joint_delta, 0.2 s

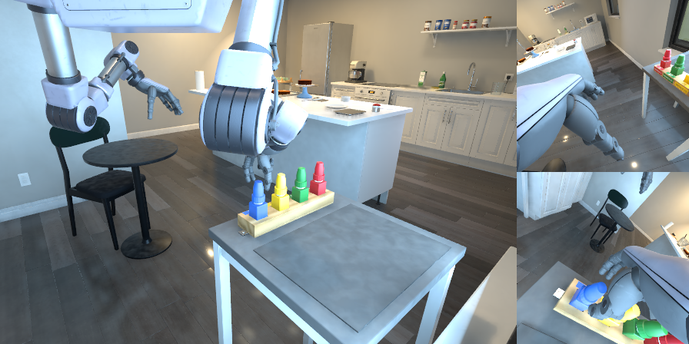R joints -41 -6 132 25 -67 -55, 205 -175 1005, 0 0 -100, 71 70 0, 60, tips 15 9 124, 24 84 125, 5 84 125, -11 40 66, -27 38 59. L joints 9 12 114 48 -95 -16, 460 194 1146, -18 -26 -95, -77 64 -3, 96, tips 15 12 123, 26 -105 124, 5 -106 125, -16 -106 122, -40 -102 103. Torso joints 713. Base. Camera -585 -262 1347, 93 10 -37, 11 -99 1

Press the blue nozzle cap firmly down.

R509525525505476533501t500500500i500501500m500500500r500500500l500500499 B500500500
